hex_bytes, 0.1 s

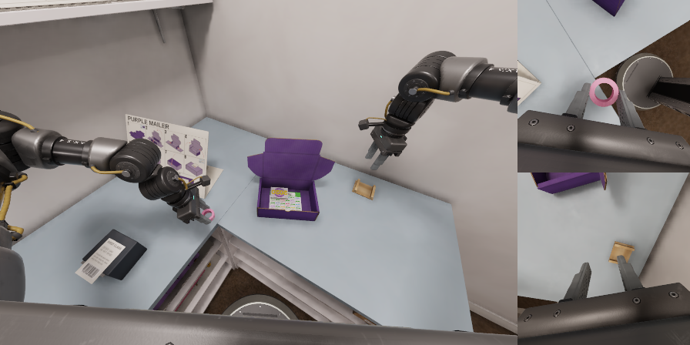R 402 429 439, 0 100 0, 8 0 100, 44. L -183 544 292, 32 94 9, 27 0 -96, 43. Base. Head 3 48. Camera 664, 0 74 67, 100 0 0

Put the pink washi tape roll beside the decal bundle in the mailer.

80080080080080080098C93B80686D8067F27DEB15800800800800800
